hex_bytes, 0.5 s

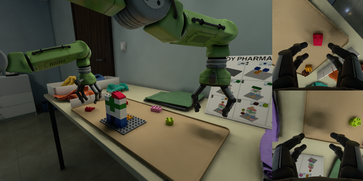R 267 190 455, 0 100 0, -84 0 54, 70, tips 18 -43 147, 18 43 147, -18 43 146, -18 -42 147. L -252 211 682, 2 99 13, -98 0 19, 55, tips 18 35 146, 18 -35 147, -18 -35 147, -18 35 147. Base. Camera 1031, -1 24 97, 100 3 0

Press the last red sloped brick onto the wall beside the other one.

8008057FE80080080072A8008008008008008008008008008008008008018058168107F580494F8007EE8008008178018008148008007EF7F8800800800
